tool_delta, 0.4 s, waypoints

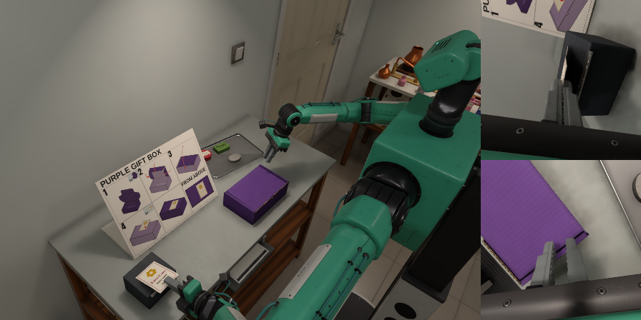R 193 937 1113, -29 95 -12, -37 0 93, 14. L -125 974 562, -77 25 59, 21 97 -14, 0. Base. Camera 1082, 6 65 76, 100 -9 0

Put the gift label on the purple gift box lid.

R499500500 L502467489491500500499 B500500500
